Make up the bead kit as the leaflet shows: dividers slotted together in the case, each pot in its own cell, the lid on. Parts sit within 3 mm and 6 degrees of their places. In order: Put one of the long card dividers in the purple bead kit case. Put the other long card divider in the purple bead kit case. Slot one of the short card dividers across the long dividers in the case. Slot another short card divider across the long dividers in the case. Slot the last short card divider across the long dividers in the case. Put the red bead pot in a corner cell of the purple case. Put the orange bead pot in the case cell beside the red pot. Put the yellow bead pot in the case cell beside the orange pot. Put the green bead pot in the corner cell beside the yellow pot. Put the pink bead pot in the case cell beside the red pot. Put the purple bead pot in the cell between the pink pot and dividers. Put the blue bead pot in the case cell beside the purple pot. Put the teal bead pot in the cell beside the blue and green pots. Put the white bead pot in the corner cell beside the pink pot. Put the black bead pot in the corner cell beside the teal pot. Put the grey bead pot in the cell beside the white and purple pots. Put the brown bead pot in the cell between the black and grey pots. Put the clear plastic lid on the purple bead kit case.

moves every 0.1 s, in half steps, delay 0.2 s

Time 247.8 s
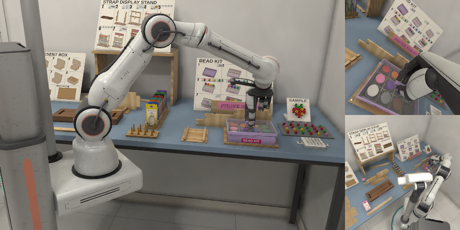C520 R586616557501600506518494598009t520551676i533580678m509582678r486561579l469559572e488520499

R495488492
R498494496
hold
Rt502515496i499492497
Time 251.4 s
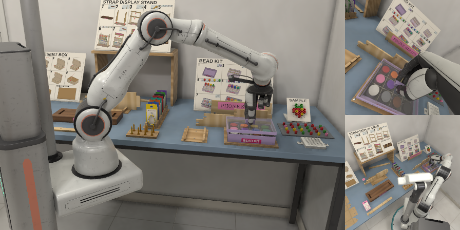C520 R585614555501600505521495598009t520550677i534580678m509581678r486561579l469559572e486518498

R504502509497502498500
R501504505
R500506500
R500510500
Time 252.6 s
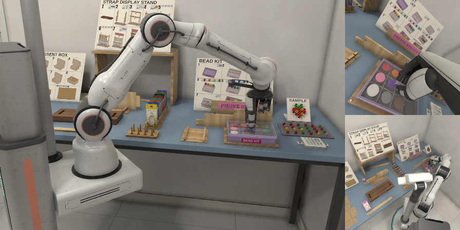C520 R587620557502600503522496597009t521550677i534580678m509581678r486561579l469559572e489520500

R498500499
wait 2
Rt501508498i499496499m500496499
Rt500499500i500499500m500499500
Ri500501500m500501500
Rt500499500i500502500m500502500
Rt500499500i500502500m500502500
Rt500498500i500503500m500503500
Rt501491500i500509500m500508500r500498505l500500503
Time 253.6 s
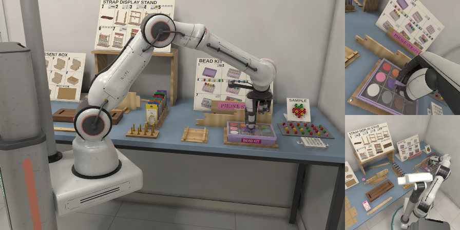C520 R586621557502600503522496597014t520548677i534582678m509584678r486561579l469559572e489520500

Rt501491500m500506500l500498505
Rt501492500m500504500r500496506l501496506
Rr500498507l501498506
R498490499t500497500r500499506
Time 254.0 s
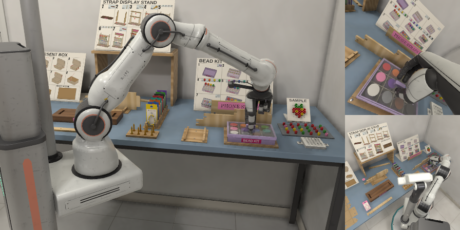C520 R586621557502600503522497597030t521540677i534591678m509591678r486558585l469556577e489520500

R498474499t500499500r500501505l500501504
R495454497t500502500r500500503l500500502
R490438497t500503500r500500503l501500502
R482430491t500503500
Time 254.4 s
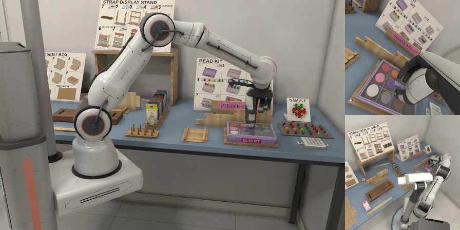C520 R586616557502600503522496598032t521539677i534591678m509591678r486557592l469556583e487519499

R470430487l501499501
R464436483
R460442481
R465452484
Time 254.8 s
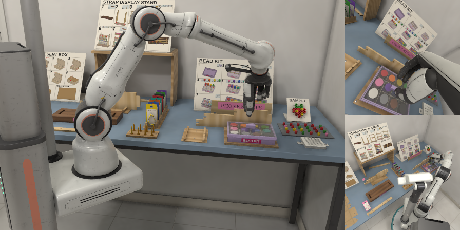C520 R581601554503600503522496597029t522541677i534591678m509591678r486557594l470555584e478513497

R473466486
R484480493
R493492496
hold
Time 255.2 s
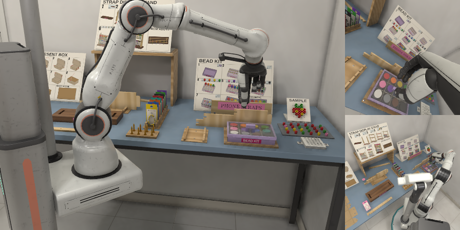C520 R575594551503600503522496597029t522541677i534591678m509591678r486557594l470555584e472510495

hold
hold
hold
hold
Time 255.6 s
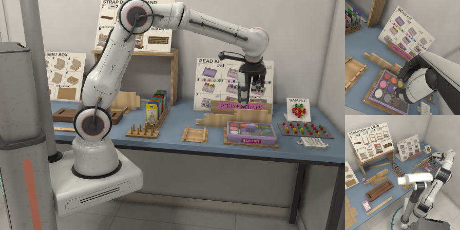C520 R575594551502600503522496597029t522541677i534591678m509591678r486557594l470555584e472510495

hold
hold
hold
hold
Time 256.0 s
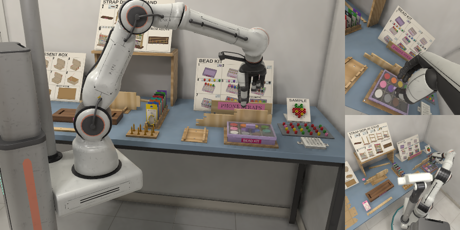C520 R575594551502600503522496597029t522541677i534591678m509591678r486557594l470555584e472510495

hold
hold
hold
hold
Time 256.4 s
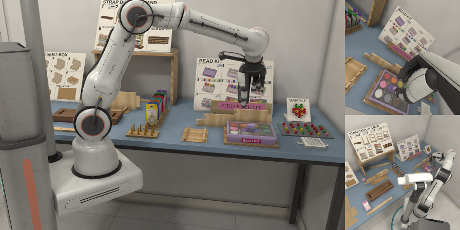C520 R575594551502600503522496597029t522541677i534591678m509591678r486557594l470555584e472510495

done
